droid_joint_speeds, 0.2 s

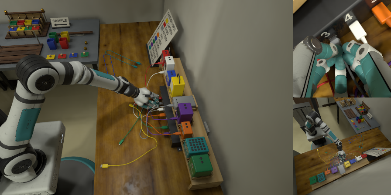R joints -37 31 107 95 -27 113, 653 302 23, 72 -3 -69, -69 1 -73, 1, tips 0 -12 142, 12 -3 149, 5 4 145, -6 3 145, -14 -4 148. Torso joints 470. Base. Camera 511 -348 906, 8 62 -78, 99 -12 1

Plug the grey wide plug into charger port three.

[0.05, -0.02, -0.12, 0.76, 0.09, -0.78, 0.97, 0.000, 0.000, 0.000, 0.000, 0.000, 0.000, 0.000, 0.000, 0.000, 0.000, 0.000, 0.000, 0.000, 0.000, 0.000, 0.000, 0.000, 0.000, 0.00]
